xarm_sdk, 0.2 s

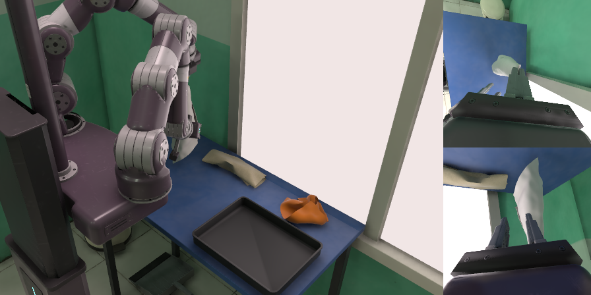R 425 43 197, 66 45 -60, -56 83 0, 36. L 474 123 345, 27 37 -89, 96 -16 22, 2. Base. Camera -444 -913 1041, 60 56 -58, 69 -72 1
right.set_servo_cartesian([425.0, 43.4, 196.6, 179.8, 53.0, -145.8])
right.set_gripper_position(329)
left.set_servo_cartesian([473.6, 123.1, 345.4, 166.0, -23.7, 86.1])
left.set_gripper_position(18)
base.move(0.0, 0.0, 0.0)

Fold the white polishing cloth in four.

right.set_servo_cartesian([424.8, 43.3, 196.6, 179.8, 53.0, -145.8])
left.set_servo_cartesian([473.5, 123.1, 345.5, 166.0, -23.7, 86.1])
left.set_gripper_position(43)
base.move(0.0, 0.1, 0.0)
